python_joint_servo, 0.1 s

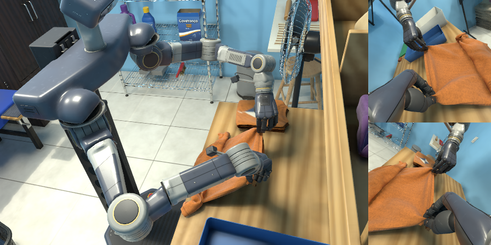R joints 40 78 -83 80 101 -66 -43, 528 -99 129, 0 0 -100, 22 98 0, 0, tips 14 40 125, 22 52 126, 3 50 126, -12 47 122, -28 49 109. L joints 44 74 -79 79 99 -71 -47, 527 134 128, 0 -1 -100, -23 97 -1, 0, tips 16 -39 125, 21 -53 126, 6 -50 126, -13 -47 122, -28 -49 109. Torso joints 555. Base. Camera 605 -729 922, -30 70 -65, 95 30 -12
right.servo_j([0.699, 1.355, -1.446, 1.389, 1.761, -1.153, -0.756])
right.gripper.move(0.000)
right.move_thumb(0.014, 0.040, 0.125)
right.move_index(0.022, 0.052, 0.126)
right.move_middle(0.003, 0.050, 0.126)
right.move_ring(-0.012, 0.047, 0.122)
right.move_little(-0.028, 0.049, 0.109)
left.servo_j([0.770, 1.294, -1.372, 1.384, 1.727, -1.243, -0.821])
left.gripper.move(0.000)
left.move_thumb(0.016, -0.039, 0.125)
left.move_index(0.021, -0.053, 0.126)
left.move_middle(0.006, -0.050, 0.126)
left.move_ring(-0.013, -0.047, 0.122)
left.move_little(-0.028, -0.049, 0.109)
torso.move(0.555)
base.move(0.000, 0.000, 0.000)

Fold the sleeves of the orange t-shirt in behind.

right.servo_j([0.723, 1.382, -1.396, 1.426, 1.787, -1.187, -0.721])
right.move_thumb(0.021, 0.080, 0.102)
right.move_index(0.018, 0.027, 0.114)
right.move_middle(0.005, 0.039, 0.119)
right.move_ring(-0.012, 0.048, 0.122)
left.servo_j([0.783, 1.326, -1.325, 1.418, 1.749, -1.275, -0.778])
left.move_thumb(0.021, -0.079, 0.102)
left.move_index(0.019, -0.030, 0.116)
left.move_middle(0.005, -0.039, 0.119)
left.move_little(-0.027, -0.049, 0.109)
